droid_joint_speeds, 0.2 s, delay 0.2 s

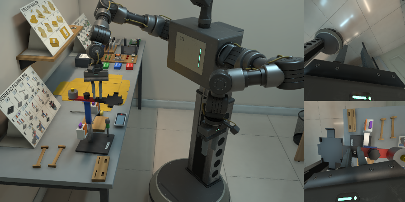R joints 113 18 -116 88 -51 19 -77, 615 -86 290, 15 30 -94, 89 -46 0, 18. L joints 131 64 -134 117 -77 13 -130, 420 461 257, 0 0 -100, 100 4 0, 42. Torso joints 772. Base. Camera 1161 1068 1002, -52 -69 -50, -81 58 4

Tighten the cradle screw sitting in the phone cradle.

[0.03, -0.44, -0.32, -0.50, -0.27, 0.47, -0.38, 0.84, 0.00, -0.01, 0.00, 0.01, 0.00, 0.00, 0.01, 0.62, 0.000, 0.000, 0.000, 0.00]
